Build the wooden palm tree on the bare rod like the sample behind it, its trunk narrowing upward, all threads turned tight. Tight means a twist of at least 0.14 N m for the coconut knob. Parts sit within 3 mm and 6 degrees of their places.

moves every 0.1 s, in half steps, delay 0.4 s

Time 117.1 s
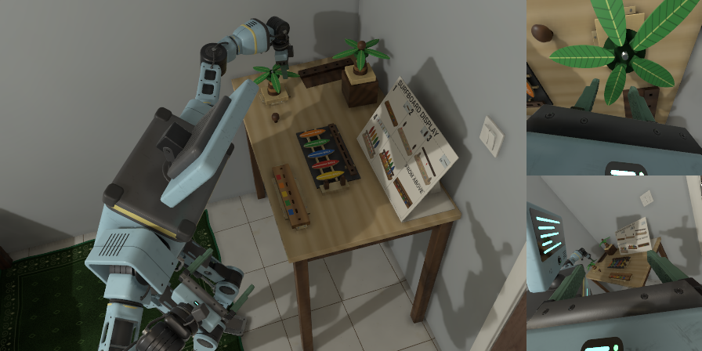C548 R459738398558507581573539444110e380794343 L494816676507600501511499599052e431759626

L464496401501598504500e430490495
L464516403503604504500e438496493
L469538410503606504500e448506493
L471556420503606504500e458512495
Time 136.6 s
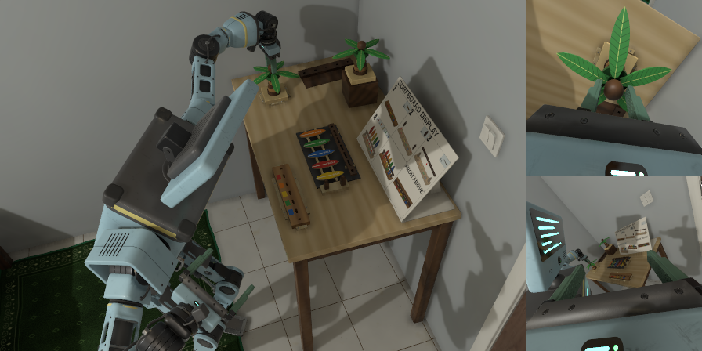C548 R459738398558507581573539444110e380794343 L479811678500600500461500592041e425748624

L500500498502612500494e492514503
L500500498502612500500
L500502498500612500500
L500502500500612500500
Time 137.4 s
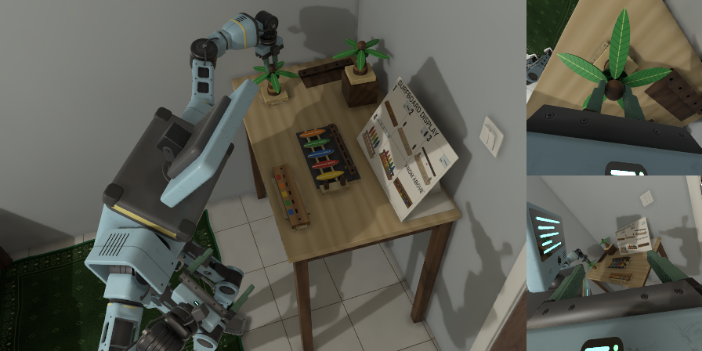C548 R459738398558507581573539444110e380794343 L479811678499600500582500558031e424753625

L500502498502612500500e494514503
L500502500500614500500
L500502500500614500500
L500502500500612500500
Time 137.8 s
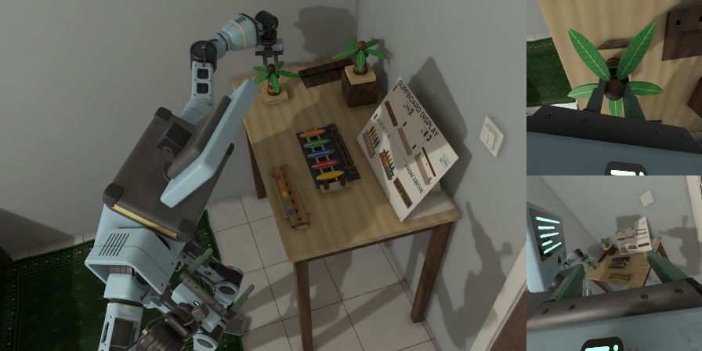C548 R459738398558507581573539444110e380794343 L479811678500600500598500479031e423755625

L498502498500612498500e496510503
L498502498500612498500
L500502498500612500500
L500502500500612500500e500510500
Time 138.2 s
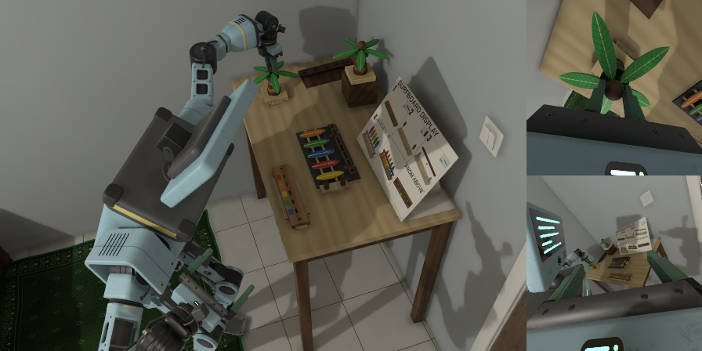C548 R459738398558507581573539444110e380794343 L479811678500600501550501414031e423757626

L500502500502612500500
L498502500502612500500
L498502500502612500500e498506500
L498502500500612500500
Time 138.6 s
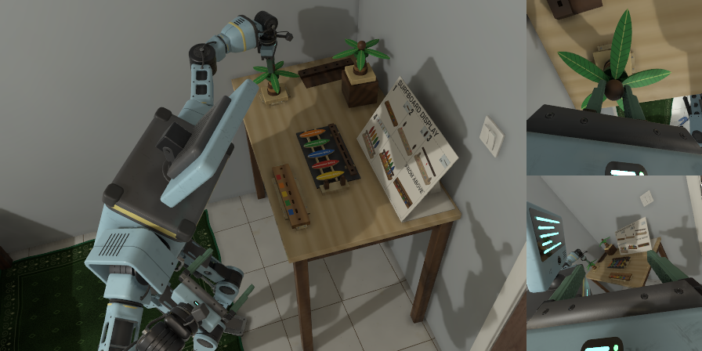C548 R459738398558507581573539444110e380794343 L479811678500600500471500404031e422758626

L500502500500612500500
L500502500502612500500e498508502
L500502500502612500500
L500502500500604498500
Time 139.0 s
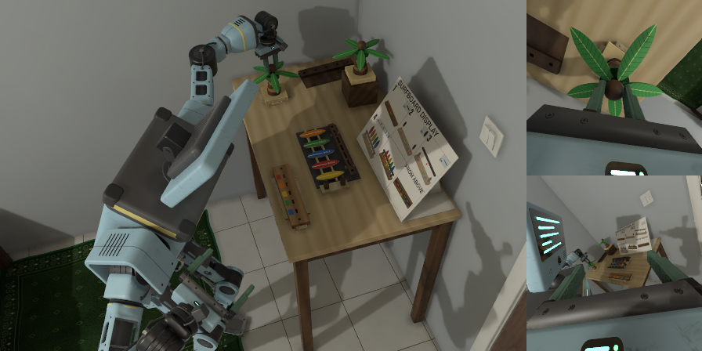C548 R459738398558507581573539444110e380794343 L479811678500600500410500456031e422760626

L500500500500566500500
L500500500500526500500
hold
hold
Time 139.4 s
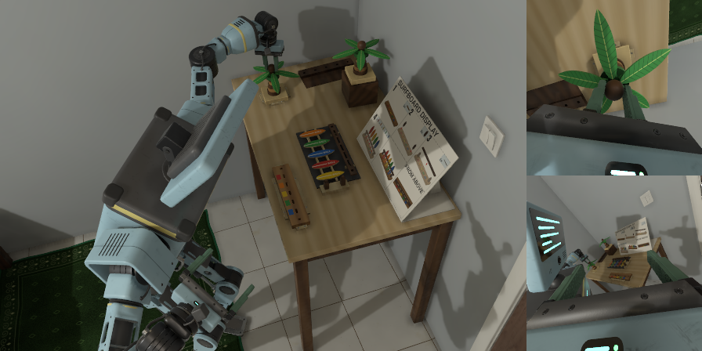C548 R459738398558507581573539444110e380794344 L479811678500600500407500537031e422761626

L500500500500492500511
L500498500500476500500
L500498500500440500500e500500500
L500498500500404500500
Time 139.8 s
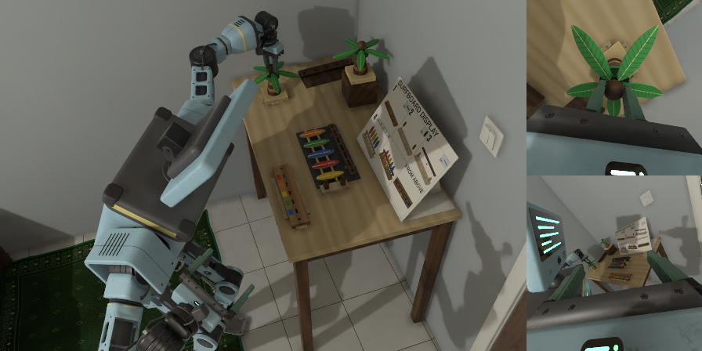C548 R459738398558507581573539444110e380794344 L479811678500600500422500562031e422761626

L500498500498384500500e498502498
L498498500498380500500
L500500500498380500500
L500500500500380500500
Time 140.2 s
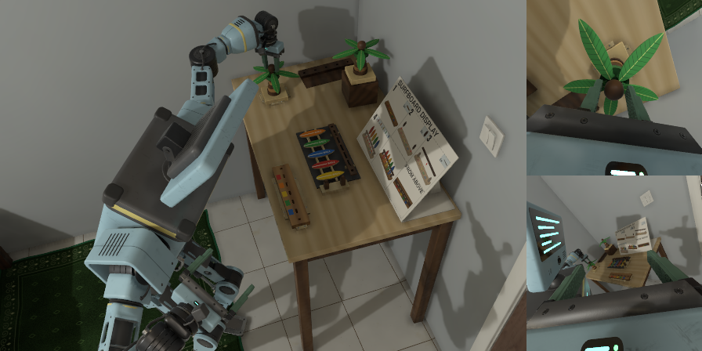C548 R459738398558507581573539444110e380794343 L479811678500600500410500544042e422761626

L500500500500382500500e498496500
L500500500498382500500
L500502500498380500500
L500500500500380500500e498494498
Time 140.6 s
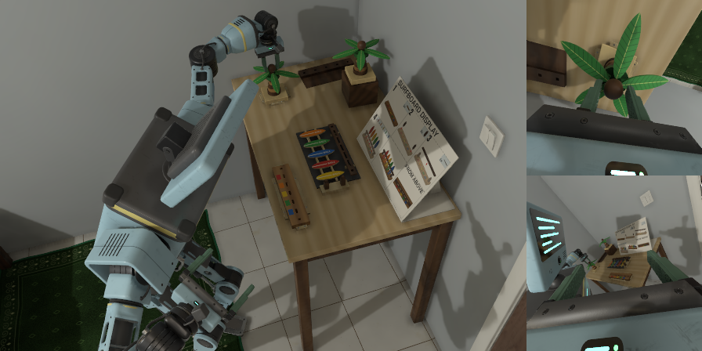C548 R459738398558507581573539444110e380794343 L479811678500600500408500461042e422760626

L498500500500380500500
L500500500498382500500
L500500500498382500500e502496500
L502500500498380500500
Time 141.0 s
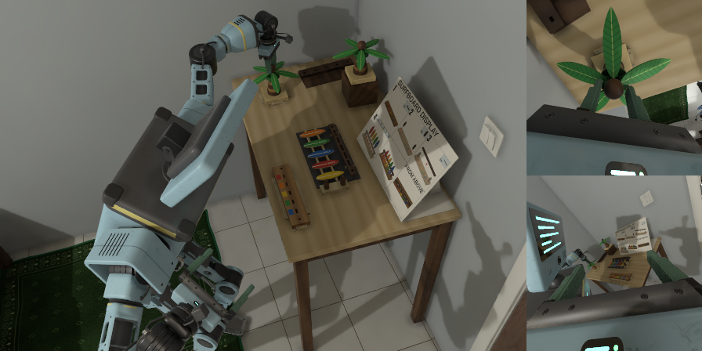C548 R459738398558507581573539444110e380794344 L479811678500600500471500404042e422758626

L500500500498380500500
L498500500498380502500e504492499
L500500500498382502500
L500500500500382500500
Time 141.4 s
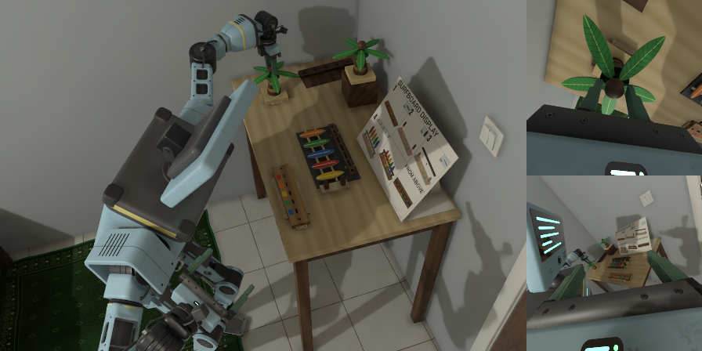C548 R459738398558507581573539444110e380794343 L479811678500600500555500417042e422757626

L500500500500380500500e500492498
L500500500498380500500
L502500500498382500500
L500500500498382500500e504488497
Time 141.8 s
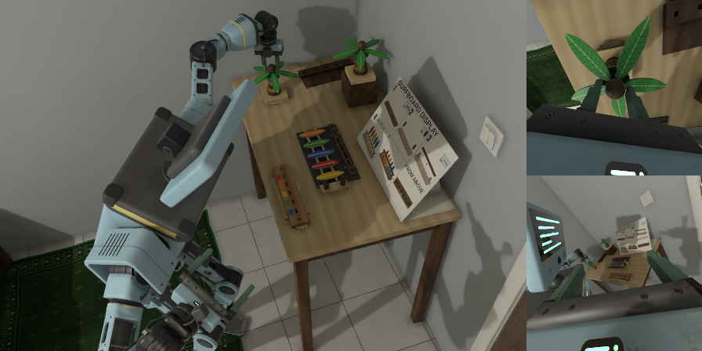C548 R459738398558507581573539444110e380794344 L479811678500600500599500490042e423755625

L500500500498380500500
L498500500498380502500e504490497
L500498500500380502500
L500500500500390500500
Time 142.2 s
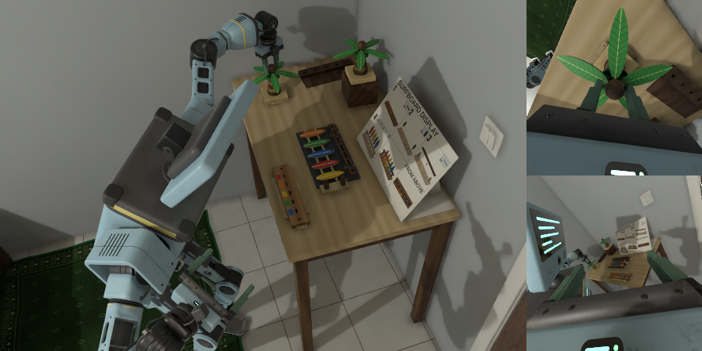C548 R459738398558507581573539444110e380794343 L479811678500600500572500570042e424752625

L500500500500430500500
L500500500500474500500
hold
hold
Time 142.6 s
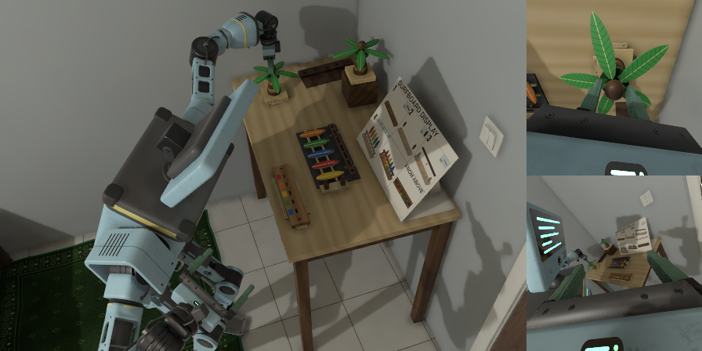C548 R459738398558507581573539444110e380794343 L479811678500600500492500600042e424750624

L498500500500546500485e494512503
L498500500500592500500
L502500500500610500500
L502500500500612500500e496516503
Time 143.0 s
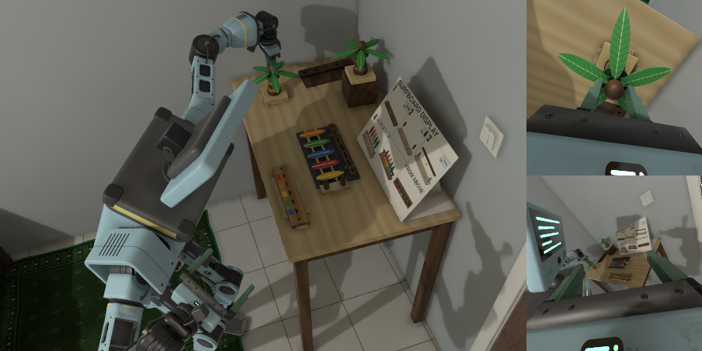C548 R459738398558507581573539444110e380794343 L479811677500600500461500592042e425748624

L502500498502612500500
L500500498502612498494
L500502498500612500500e496514503
L500502500500612500500
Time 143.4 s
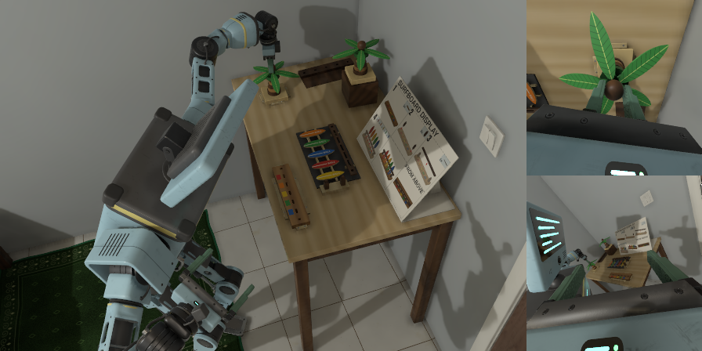C548 R459738398558507581573539444110e380794343 L479811678500600500513500599031e424750624

L500502500500612500500
L500502500500612500500
L500502498502614500500e494514503
L500502498502614498500
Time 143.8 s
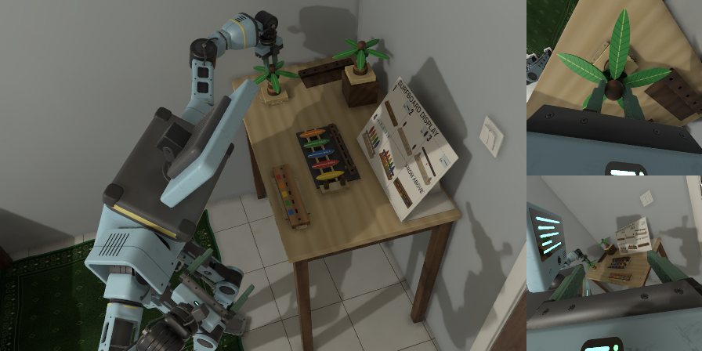C548 R459738398558507581573539444110e380794343 L479811678500600500582500558031e423753625

L500502498500612498500
L500502498500612500500
L502502498500612500500e498512502
L500502498500612500500
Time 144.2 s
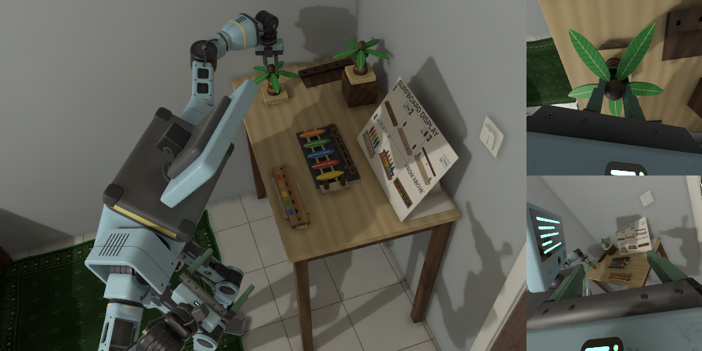C548 R459738398558507581573539444110e380794343 L479811678499600501595501469031e422756625

L500502498500612500500
L500502498500612500500e498510502
L500502498500612500500
L500502500498612500500
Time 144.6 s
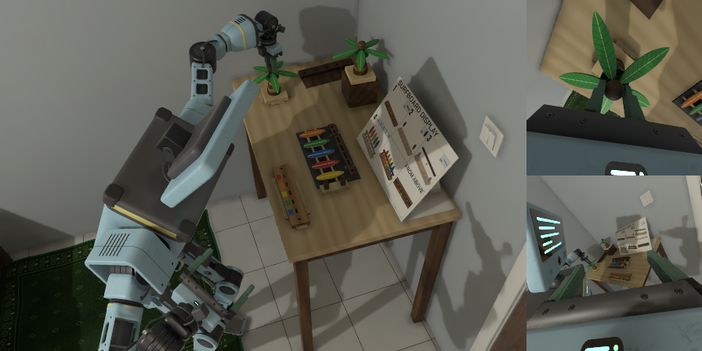C548 R459738398558507581573539444110e380794343 L479811678500600501551501414031e422757626

L500502500498612500500e502510500
L500502500500612500500
L498502500500612498500
L498502500500612498500
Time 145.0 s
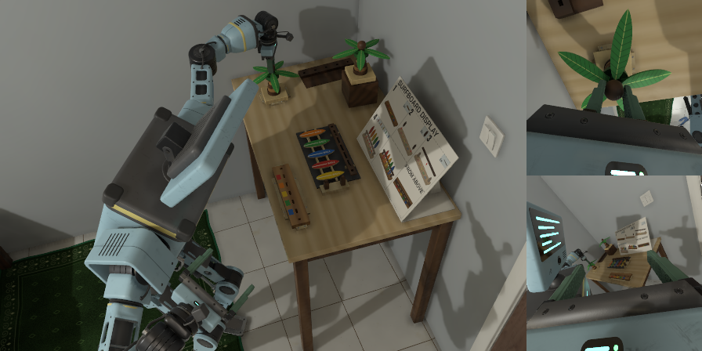C548 R459738398558507581573539444110e380794343 L479811678500600501471501404031e422759626

L498502500502612500500e498510502
L500502502502614500500
L500502502500614500500
L500502502502604498500
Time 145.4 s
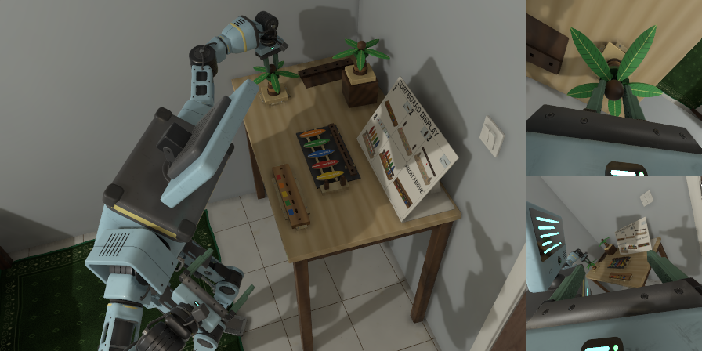C548 R459738398558507581573539444110e380794343 L480811677500600500410500456031e422760626

L500500500502566498500
L500500500
hold
hold
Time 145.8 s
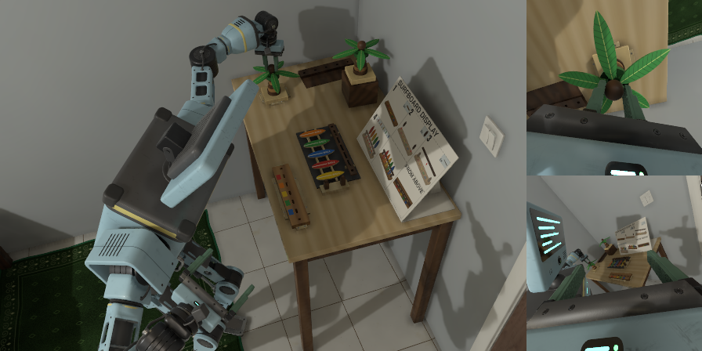C548 R459738398558507581573539444110e380794343 L479811677499600500407500537031e422761626

L500500500500492500511e500508502
L500500500500478500500
L502500500500444498500
L500500500498410498500
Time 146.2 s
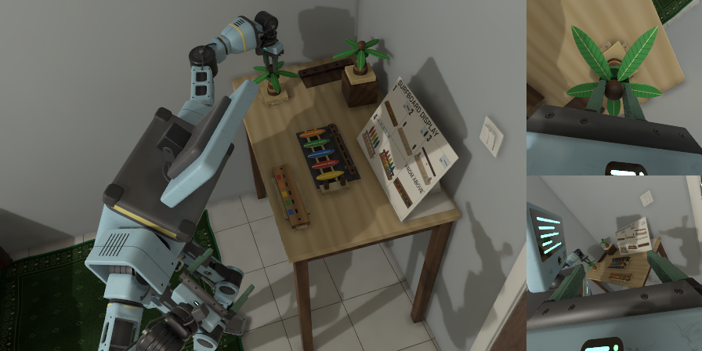C548 R459738398558507581573539444110e380794343 L479811678500600500422500562031e422761626

L500500500498392500500e500496498
L500500500498388500500
L500500500500388500500e500500502
L500498500500388500500
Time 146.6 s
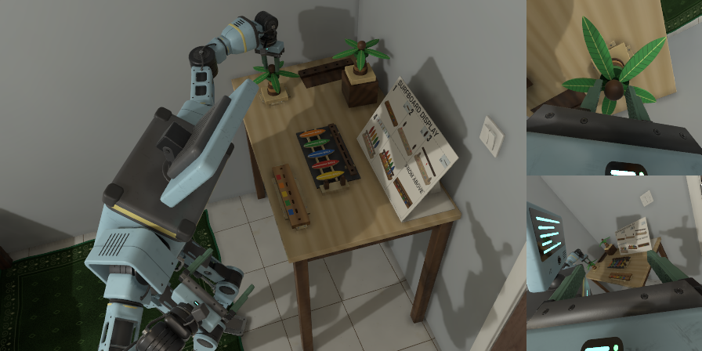C548 R459738398558507581573539444110e380794343 L479811677500600500407500537042e422761626

L500500500498388500500
L500500500498388500500
L500500500498388500500e502494500
L500500500500388500500
